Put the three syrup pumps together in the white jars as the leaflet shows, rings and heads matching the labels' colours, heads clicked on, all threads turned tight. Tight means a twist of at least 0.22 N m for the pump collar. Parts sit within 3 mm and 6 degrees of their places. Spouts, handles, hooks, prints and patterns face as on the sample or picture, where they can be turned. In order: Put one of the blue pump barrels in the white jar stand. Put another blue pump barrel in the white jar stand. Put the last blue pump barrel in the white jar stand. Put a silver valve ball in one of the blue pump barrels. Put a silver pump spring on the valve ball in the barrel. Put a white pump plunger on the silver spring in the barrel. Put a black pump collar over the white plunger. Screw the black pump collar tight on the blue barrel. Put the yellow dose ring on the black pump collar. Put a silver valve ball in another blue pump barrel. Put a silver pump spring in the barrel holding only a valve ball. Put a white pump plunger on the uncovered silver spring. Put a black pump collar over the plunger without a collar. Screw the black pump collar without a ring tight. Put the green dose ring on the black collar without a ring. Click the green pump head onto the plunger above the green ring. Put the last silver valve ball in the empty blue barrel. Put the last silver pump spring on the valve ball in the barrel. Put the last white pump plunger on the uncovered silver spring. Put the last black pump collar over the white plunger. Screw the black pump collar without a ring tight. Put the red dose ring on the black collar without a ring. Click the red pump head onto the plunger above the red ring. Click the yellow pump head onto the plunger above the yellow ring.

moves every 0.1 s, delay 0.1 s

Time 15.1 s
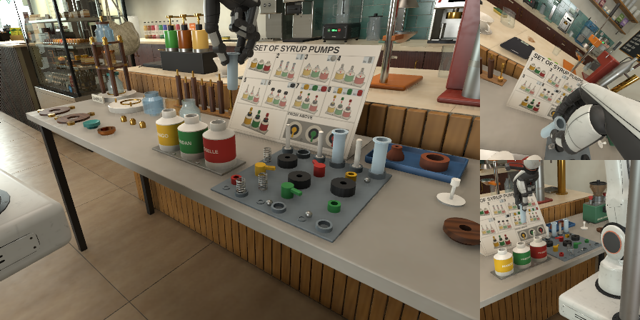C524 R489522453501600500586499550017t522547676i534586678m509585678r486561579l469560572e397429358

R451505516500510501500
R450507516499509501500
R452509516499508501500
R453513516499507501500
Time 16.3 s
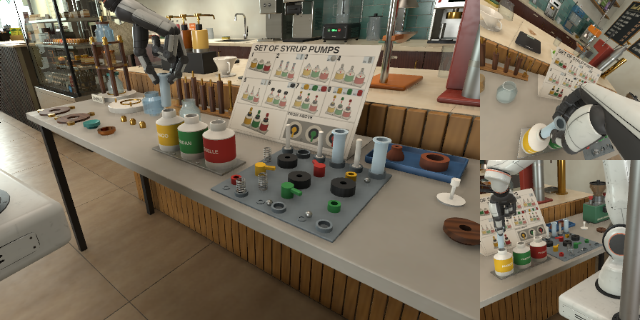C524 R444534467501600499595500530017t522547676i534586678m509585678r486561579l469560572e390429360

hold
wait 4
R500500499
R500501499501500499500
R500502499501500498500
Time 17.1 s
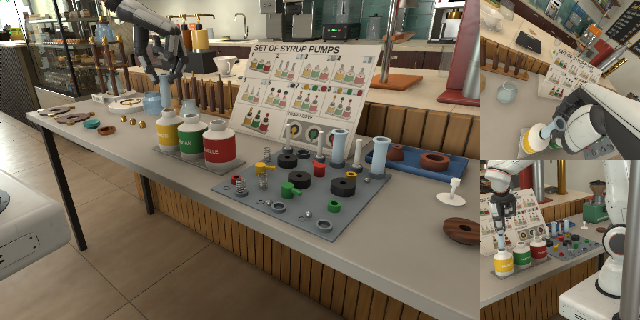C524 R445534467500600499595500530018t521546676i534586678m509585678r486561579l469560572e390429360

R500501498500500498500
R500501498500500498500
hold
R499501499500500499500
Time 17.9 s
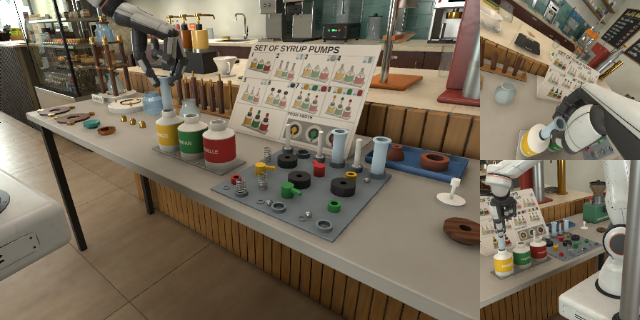C524 R444536467505600500595495530018t521546676i534586678m509585678r486561579l469560572e390429361

R500504499
R500505500
R500505499
R500505499
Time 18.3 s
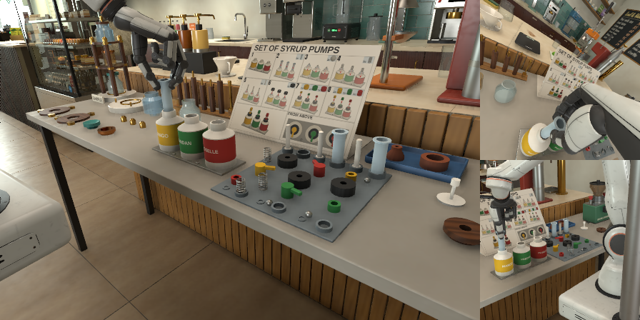C524 R445538466506600500595494530018t521546676i534586678m509585678r486561579l469560572e390429362

R500504499
R500505499
R500505499
R500505499
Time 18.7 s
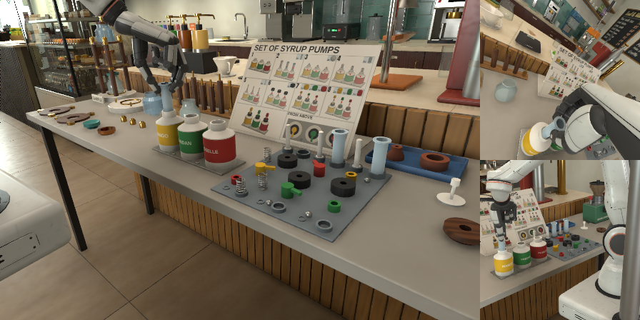C524 R444540467506600500595494530018t521546676i534586678m509585678r486561579l469560572e390430363

R500504499
R500504499
R500504499
R500505498
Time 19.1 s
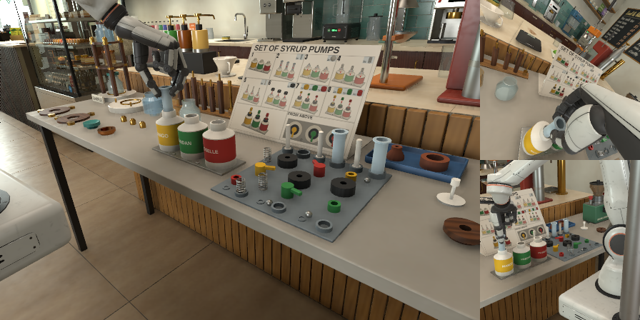C524 R444543467506600500595494530018t521546676i534586678m509585678r486561579l469560572e390430364

R500505499
R501505499
R501505499
R500505499
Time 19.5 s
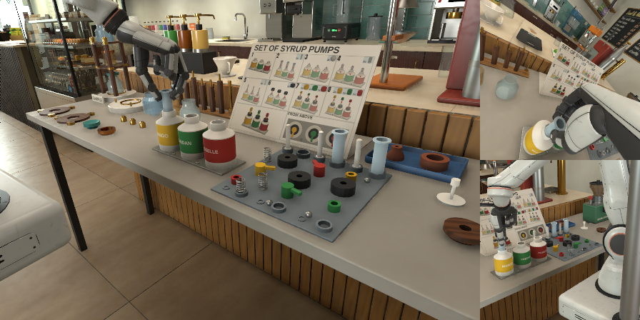C524 R444546467506600500595494530018t521546676i534586678m509585678r486561579l469560572e391430365

R500504499
R500504499
R500504499
R500504499
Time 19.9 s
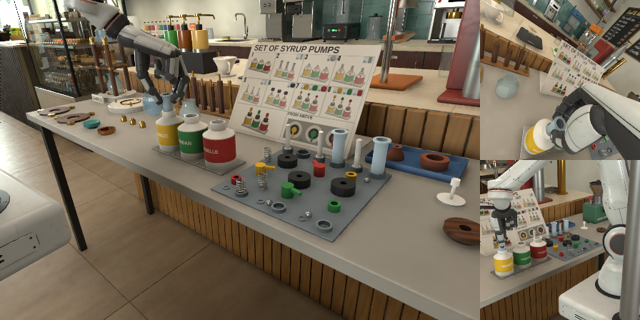C524 R445548466506600500595494530018t521546676i534586678m509585678r486561579l469560572e391430366

R500505499
R500505499
R500505499
R500504499
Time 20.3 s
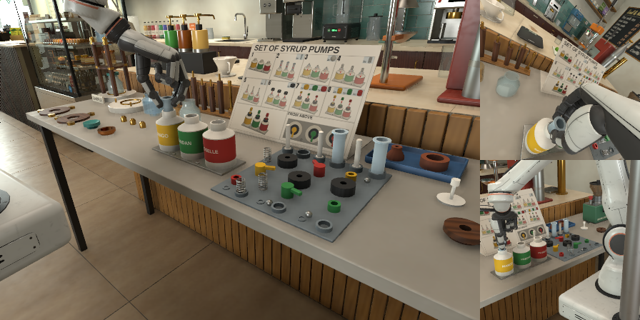C524 R445550467506600500595494530018t521546676i534586678m509585678r486561579l469560572e391431368

R500504498
R500502499
R500501499
hold
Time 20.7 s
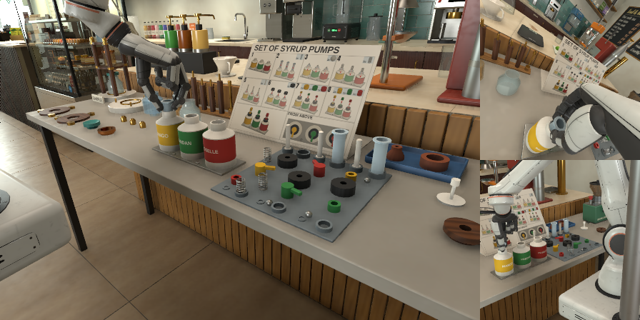C524 R444552466506600500595494530018t521546676i534586678m509585678r486561579l469560572e391431369

hold
Rt501509498i499494498
Rt501504499i499497499m500497499
Rt500501500i500501500m500499500
Rt500499500m500501500
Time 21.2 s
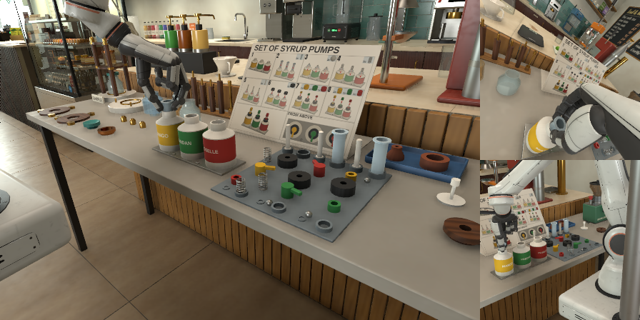C524 R444553466506600500595494530018t522546676i533586678m509585678r486561579l469560572e391431369

Rt500499500i500502500m500502500
Rt500498500i500502500m500503500
Rt500498500i500503500m500503500
Rt500492500i500508500m500510500r500500504l501498504
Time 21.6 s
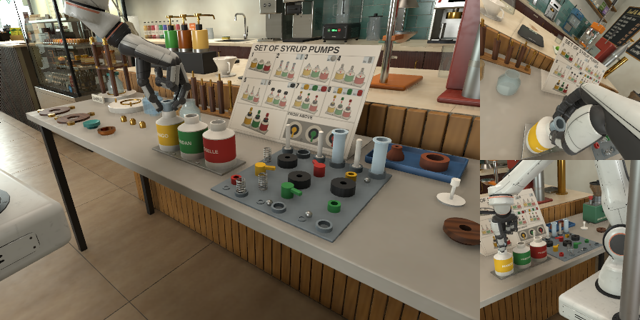C524 R444553466506600500595494530022t522544677i534588678m509587678r486561579l469560572e391431369

Rt500490500i500510500m500512500r500498505l500498504
Rr500497510l501497508
Rl500499505
Rt500499500r500500505l500500504
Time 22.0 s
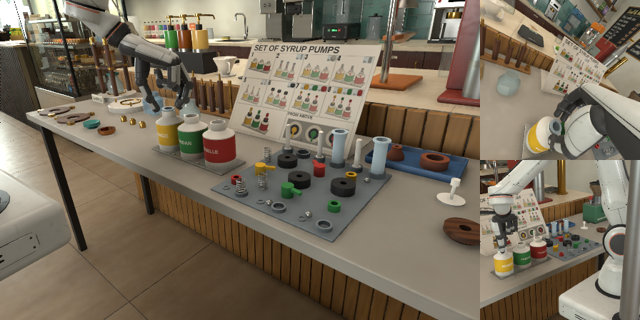C524 R444553466506600500595494530041t522535677i534597678m509598678r486559584l469558576e391431369

Rr500500503l500500502
Rr500500503l501500502
R500500499l501500502
Rr500499502l501500502
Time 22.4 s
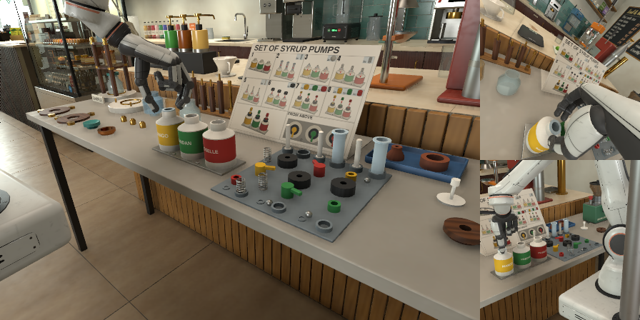C524 R444553466506600500595494530045t521533677i534599678m509600678r486558592l469557582e391431369

Rl500499502
R500500499
Rl500499501
R500495499t500499500i500501500
